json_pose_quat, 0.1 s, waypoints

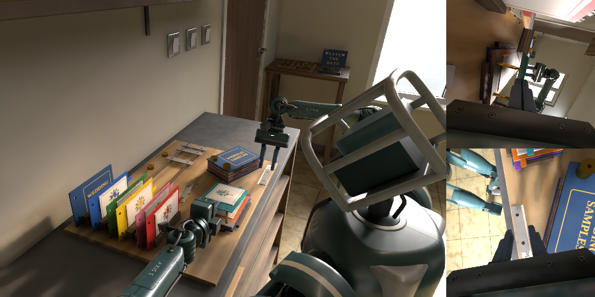R 451 -251 52, -16 39 -91, 92 39 0, 30. L 401 60 75, 38 -90 -18, 7 -17 98, 1. Base. Camera -79 580 625, 59 -66 -47, -73 -68 4
{"right": {"position": [0.451, -0.251, 0.052], "rotation": [0.179, -0.539, -0.814, -0.122], "gripper": 0.030}, "left": {"position": [0.401, 0.060, 0.075], "rotation": [0.626, 0.754, 0.151, 0.129], "gripper": 0.001}, "base": [0.000, 0.000, 0.000]}

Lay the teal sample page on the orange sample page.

{"right": {"position": [0.448, -0.247, 0.038], "rotation": [0.176, -0.542, -0.813, -0.122]}, "left": {"position": [0.401, 0.059, 0.069], "rotation": [0.624, 0.756, 0.148, 0.132], "gripper": 0.000}}
